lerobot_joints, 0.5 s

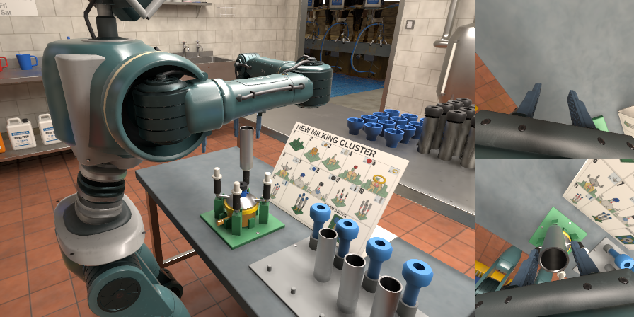R joints 93 6 -90 90 -87 90 33, 413 54 270, 0 1 -100, 77 -64 -1, 55. L joints 93 72 -117 116 80 -68 -82, 370 330 134, 0 0 -100, 79 -62 0, 46. Torso joints 434. Base. Camera -132 -722 601, 50 76 -40, 84 -55 1
{"right_j1.pos": 92.6, "right_j2.pos": 6.3, "right_j3.pos": -89.8, "right_j4.pos": 89.8, "right_j5.pos": -87.2, "right_j6.pos": 90.1, "right_j7.pos": 33.2, "right_grip.pos": 50, "left_j1.pos": 92.8, "left_j2.pos": 71.6, "left_j3.pos": -116.7, "left_j4.pos": 116.3, "left_j5.pos": 79.9, "left_j6.pos": -68.1, "left_j7.pos": -81.9, "left_grip.pos": 42, "t1.pos": 433.7, "forward.pos": 0.0, "left.pos": 0.0, "turn_left.pos": 0.0}

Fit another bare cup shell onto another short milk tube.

{"right_j1.pos": 96.4, "right_j2.pos": 17.0, "right_j3.pos": -85.8, "right_j4.pos": 98.6, "right_j5.pos": -82.8, "right_j6.pos": 94.6, "right_j7.pos": 32.0, "right_grip.pos": 59, "left_j1.pos": 92.8, "left_j2.pos": 71.6, "left_j3.pos": -116.7, "left_j4.pos": 116.3, "left_j5.pos": 79.9, "left_j6.pos": -68.1, "left_j7.pos": -81.9, "left_grip.pos": 42, "t1.pos": 433.6, "forward.pos": 0.0, "left.pos": 0.0, "turn_left.pos": 0.0}
